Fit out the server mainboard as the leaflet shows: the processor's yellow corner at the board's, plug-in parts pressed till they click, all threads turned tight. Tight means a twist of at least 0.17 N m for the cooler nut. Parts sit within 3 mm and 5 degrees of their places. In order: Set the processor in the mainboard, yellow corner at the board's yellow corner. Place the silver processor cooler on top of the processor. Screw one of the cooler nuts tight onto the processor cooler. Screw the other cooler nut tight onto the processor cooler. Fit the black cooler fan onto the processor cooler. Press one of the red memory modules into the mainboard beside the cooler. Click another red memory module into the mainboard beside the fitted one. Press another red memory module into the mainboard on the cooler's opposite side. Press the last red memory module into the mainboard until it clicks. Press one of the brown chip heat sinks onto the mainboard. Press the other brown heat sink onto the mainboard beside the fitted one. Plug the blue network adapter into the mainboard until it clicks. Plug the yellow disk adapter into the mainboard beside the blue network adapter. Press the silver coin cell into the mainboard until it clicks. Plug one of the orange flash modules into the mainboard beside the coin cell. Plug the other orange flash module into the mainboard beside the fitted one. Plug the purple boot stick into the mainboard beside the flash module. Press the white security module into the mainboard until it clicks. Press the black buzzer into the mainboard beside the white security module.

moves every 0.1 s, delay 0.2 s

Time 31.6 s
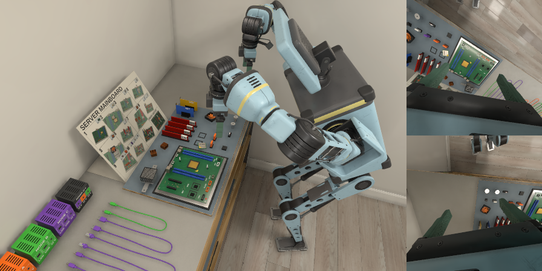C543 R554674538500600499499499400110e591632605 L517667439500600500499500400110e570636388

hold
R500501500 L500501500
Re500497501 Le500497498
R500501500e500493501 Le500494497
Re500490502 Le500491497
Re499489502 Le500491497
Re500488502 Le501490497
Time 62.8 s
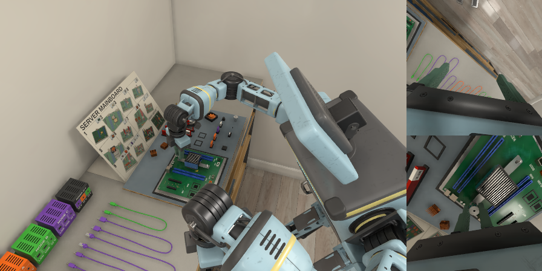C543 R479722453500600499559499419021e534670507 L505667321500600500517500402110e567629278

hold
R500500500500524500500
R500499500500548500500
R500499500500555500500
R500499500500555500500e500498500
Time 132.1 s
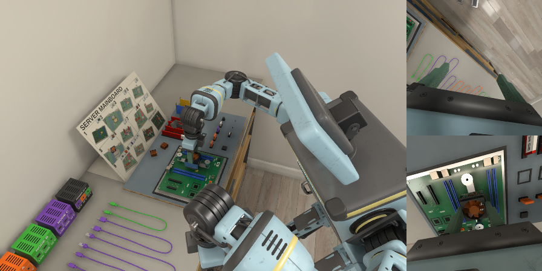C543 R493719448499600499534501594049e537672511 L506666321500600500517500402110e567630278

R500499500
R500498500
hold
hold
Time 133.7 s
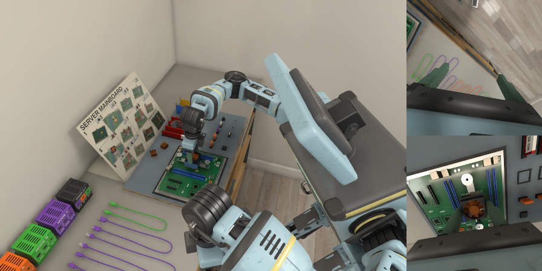C543 R493719448499600499534501594056e538672511 L505667321500600500517500402110e567630278

R484492532
R478497544
R473500552
R472500554
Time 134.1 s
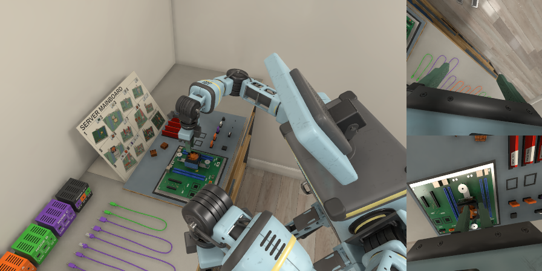C543 R489712456500600499534501594020e540670513 L505667321500600500517500402110e567630278

R473500552
R476502547e504497503
R480509539
R486521527
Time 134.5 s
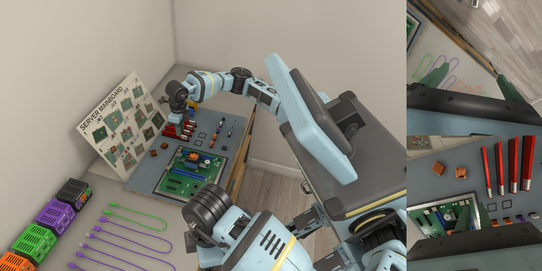C543 R479712477500600499534501594020e544671516 L505667321500600500517500402110e567630278

R492530514
R496527506
R499518501
R500508499
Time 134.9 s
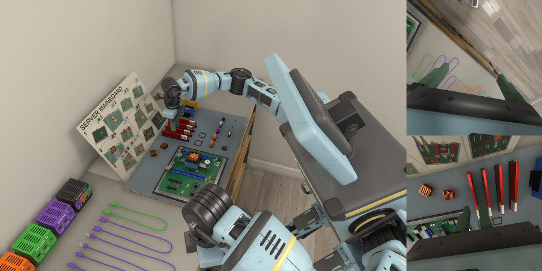C543 R471720493500600499534501594020e544672517 L505667321500600500517500402110e567630278

hold
hold
R500500500
hold
R500503500
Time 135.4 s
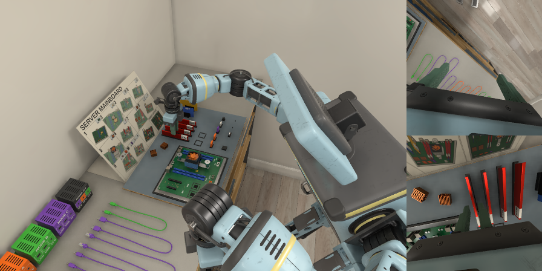C543 R471725493500600499534501594020e544673517 L505667321500600500517500402110e567630278

R500506500
R500510500
R499513500
R500510500
R500505500
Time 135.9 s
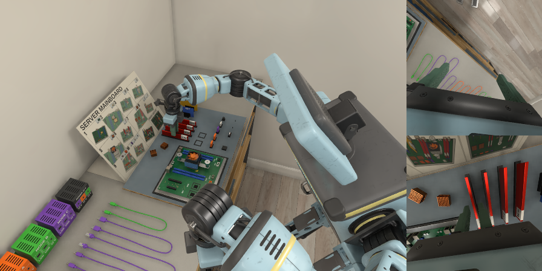C543 R471727493500600499534501594020e544674517 L505667321500600500517500402110e567630278

hold
hold
R500500500500500500480
hold
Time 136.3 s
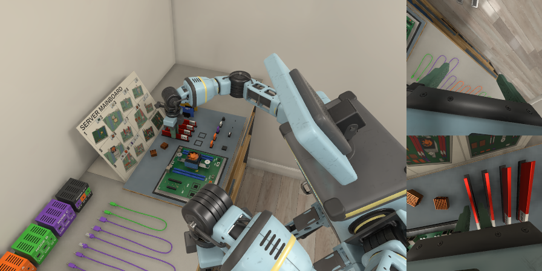C543 R470730493500600499534501594020e544675517 L505667321500600500517500402110e567630278

hold
hold
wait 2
R500494500
R500486500
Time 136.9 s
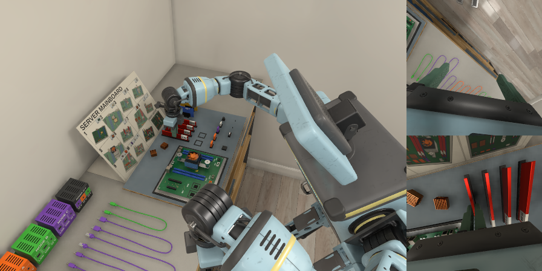C543 R470730493500600499534501594005e544675517 L505667321500600500517500402110e567630278

R500474499
R501463497
R503459491
R506462484
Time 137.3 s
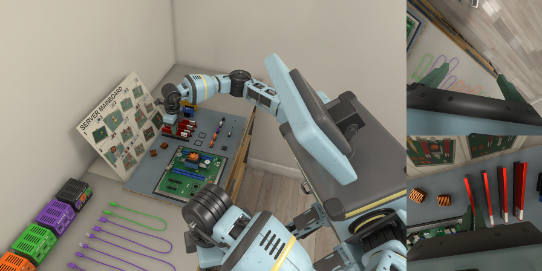C543 R470724493500600499534501594005e544674517 L505667321500600500517500402110e567630278

R509476475
R511491466500500500500e497494497
R515498456
R517500448
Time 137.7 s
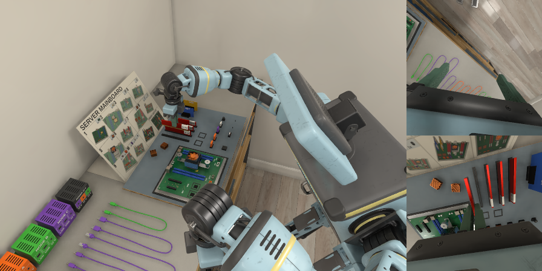C543 R473709486500600499534501594005e543669516 L505667321500600500517500402110e567630278

R519501445
R519500445
R518500447
R517501449e483497481
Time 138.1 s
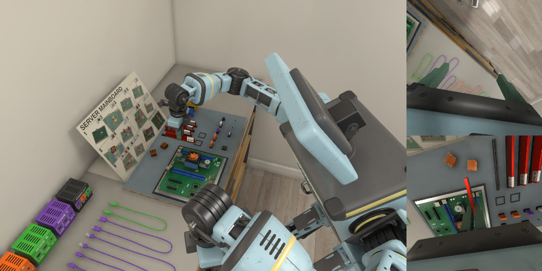C543 R480708464500600499534501594005e539669512 L505667321500600500517500402110e567630278

R514504459
R511510470
R507523481
R503533490
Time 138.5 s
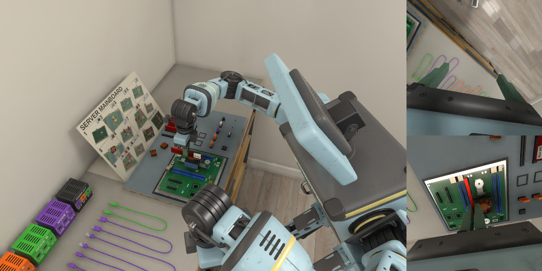C543 R487709442500600499534501594005e532668504 L505667320500600500518500402110e567630278

R501529496
R500519499
R500509500
hold
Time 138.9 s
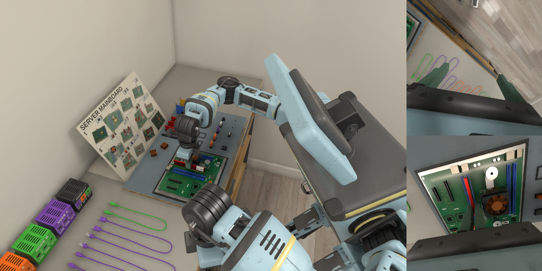C543 R489721437500600499534501594005e530673502 L505667321500600500517500402110e567630278

R500500500
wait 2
R500502500
R500504500
R500504500
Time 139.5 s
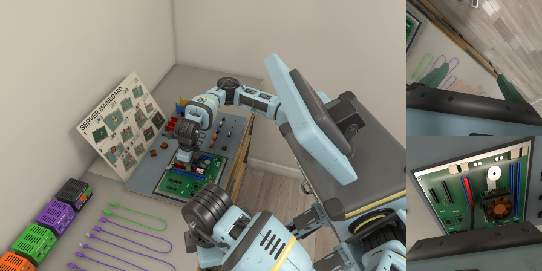C543 R489723436500600499534501594005e530674502 L505667321500600500517500402110e567630278

R500505500
R500507500
R500510500
R500514500
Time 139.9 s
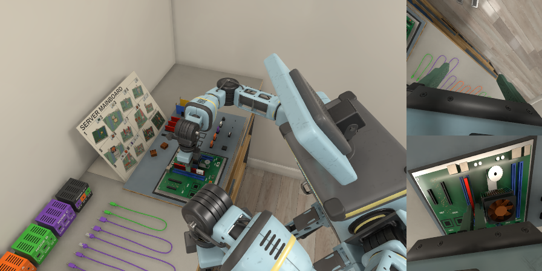C543 R489725437500600499534501594005e530675502 L505667321500600500517500402110e567630278

R500517500
R500520500
R500521500
R500515500
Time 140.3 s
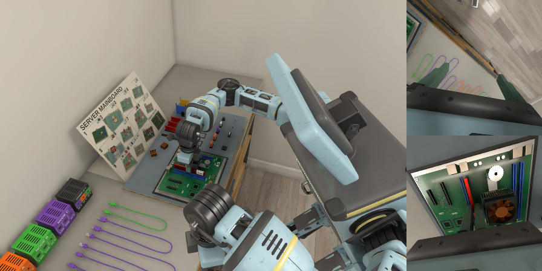C543 R489726436499600499534501594005e530676502 L506666321500600500517500402110e567630278

R500508500
R500503500e500497500
R500499500
R500498500
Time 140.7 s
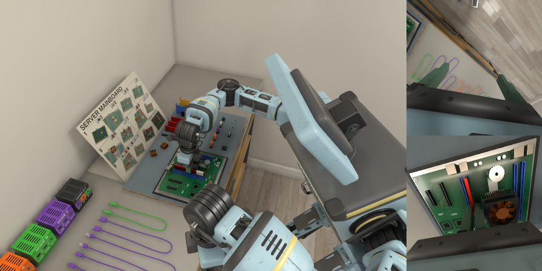C543 R489727437499600499534501594005e530676502 L505667321500600500517500402110e567630278

hold
hold
R500500500500500500500
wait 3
R500500500500500500510
R500500500500500500506
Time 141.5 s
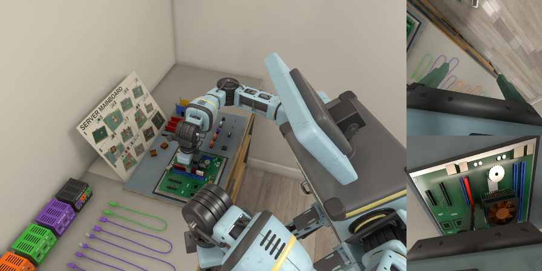C543 R489727437499600499534501594005e530675502 L505667321500600500517500402110e567630278

hold
hold
R500496500
R500486500
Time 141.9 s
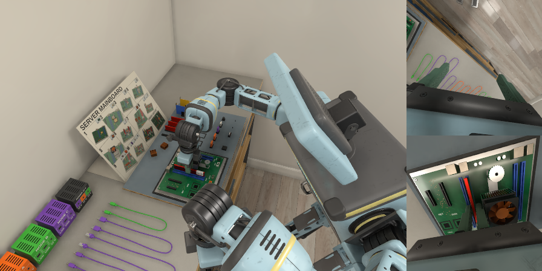C543 R489727437499600499534501594011e530675502 L505667321500600500517500402110e567630278

R500475501
R499466505
R497467514500500499509
R493479528
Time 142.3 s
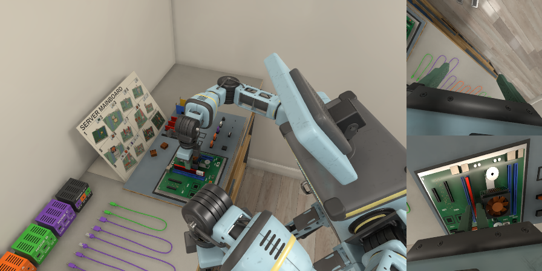C543 R489721437499600499534501594011e530673502 L505667321500600500517500402110e567630278

R489492542
R487498552
R486500558
R485501560e522498521
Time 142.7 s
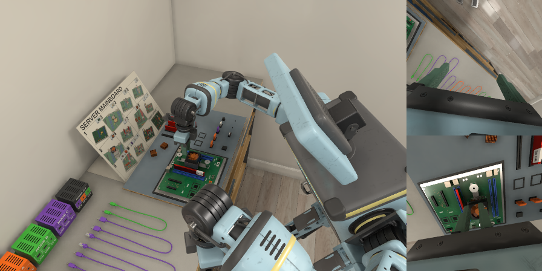C543 R486711451500600499534501594020e534670507 L505667321500600500517500402110e567630278

R485501559
R485500559
R486501558
R487503551
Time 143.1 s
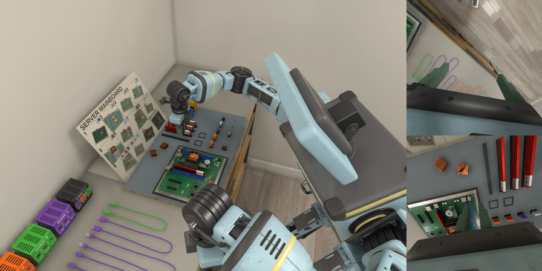C543 R479711478500600499534501594020e544669516 L505667321500600500517500402110e567630278

R490511541
R493525528
R496532516
R498528507
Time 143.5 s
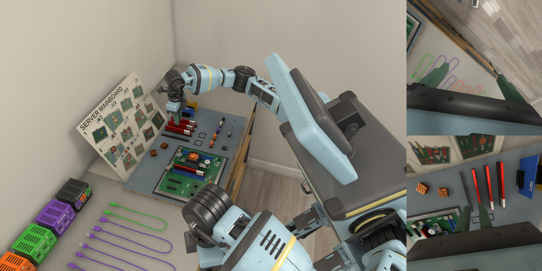C543 R474714499500600499534501594020e548670519 L505667321500600500517500402110e567630278

R499518501
hold
R500502499
hold
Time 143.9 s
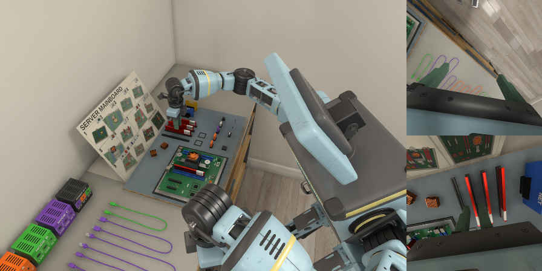C543 R474725502500600499534501594020e549674520 L505667321500600500517500402110e567630278

R500500500
R500501500
R500503500
R500505500
R500507500
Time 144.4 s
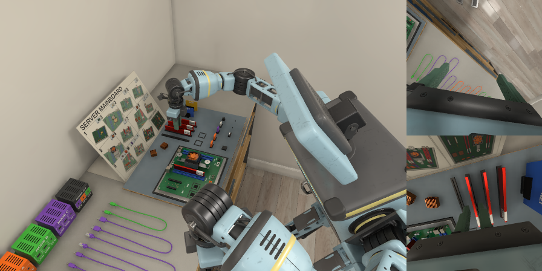C543 R474725501500600499534501594020e549674520 L505667321500600500517500402110e567630278

R500507500
R500504500
hold
R500500500500500500480
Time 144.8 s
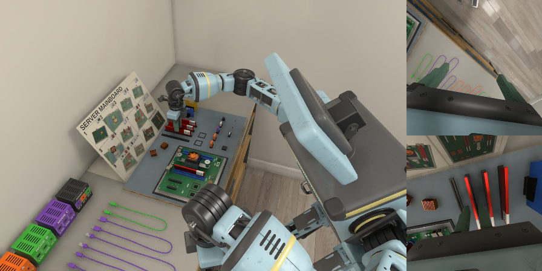C543 R474728502500600499534501594020e549675520 L505667321500600500517500402110e567630278

hold
hold
hold
hold
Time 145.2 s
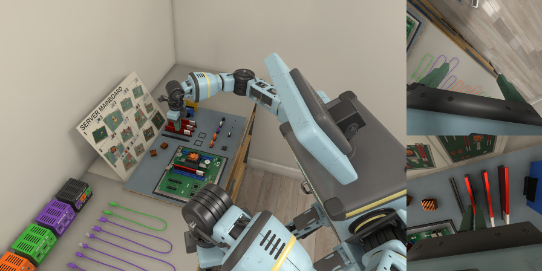C543 R474728502500600499534501594005e549675520 L505667321500600500517500402110e567630278

hold
R500494500
R500485500
R500470498e500488500
R501458494
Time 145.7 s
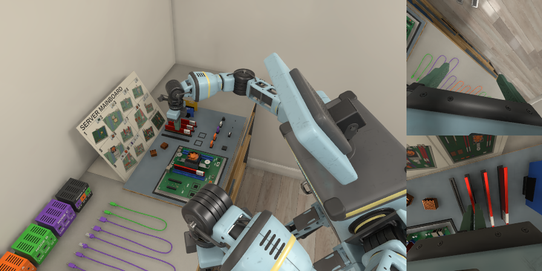C543 R474726502500600499534501594005e549675520 L505667321500600500517500402110e567630278

R503457487
R505466478500500500500
R508480465
R510493454
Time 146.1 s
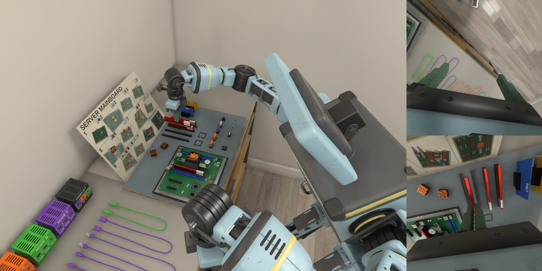C543 R475709497499600499534501594005e548669520 L505667321500600500517500402110e567630278

R512499446
R513501441
R514501439e481497483
R514500438e480497481
